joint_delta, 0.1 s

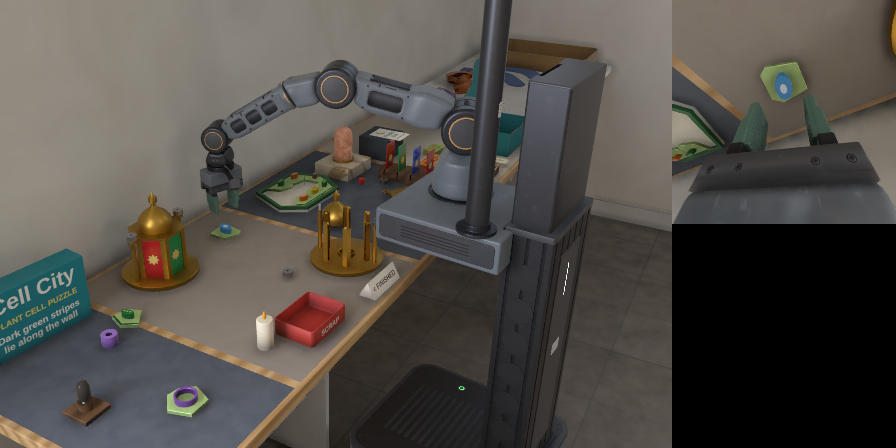R joints -25 68 54 0 58 -139, 610 255 888, -1 0 -100, 28 96 0, 47. Torso joints 577. Base. Camera -621 1492 1693, 52 -73 -45, -82 -58 0

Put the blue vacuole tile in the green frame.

R503532483505482474500 B500500500
